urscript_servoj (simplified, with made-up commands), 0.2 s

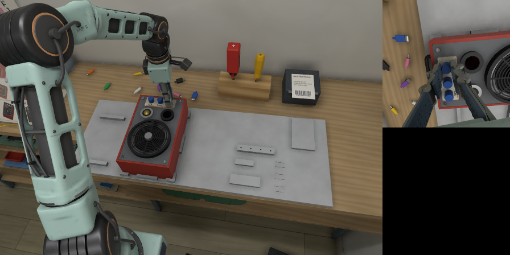R joints -20 37 -29 96 21 52 63, 550 -14 133, 0 0 -100, -99 -16 0, 18. Torso joints 397. Base. Camera -47 -259 862, 55 17 -82, 17 -98 -9
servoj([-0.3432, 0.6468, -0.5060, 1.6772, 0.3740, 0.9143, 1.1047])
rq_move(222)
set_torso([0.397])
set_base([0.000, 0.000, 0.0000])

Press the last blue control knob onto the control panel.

servoj([-0.3401, 0.6476, -0.5054, 1.6706, 0.3744, 0.9247, 1.1035])
rq_move(238)
set_base([0.000, 0.000, 0.0002])
